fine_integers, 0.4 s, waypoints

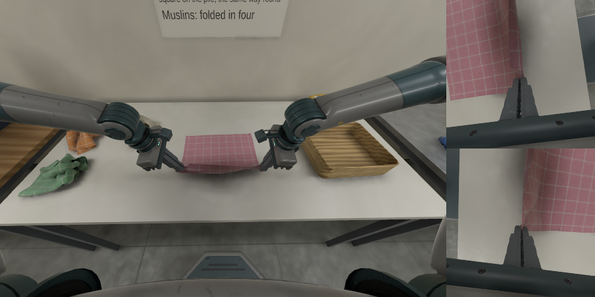R 453 -150 103, 15 14 -98, 99 -2 15, 2. L 454 162 102, 14 -31 -94, -99 -2 -14, 3. Base. Head 0 49. Camera 133 0 575, 66 0 -75, 0 -100 0
45310,-14997,10327,22125,22006,3169,179,45362,16204,10217,21066,-21082,4883,280,0,0,0,-7,8503

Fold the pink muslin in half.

44289,-14980,9713,22187,22054,3066,306,44363,16183,9711,21064,-21075,4857,589,4,-22,-2,-7,8476
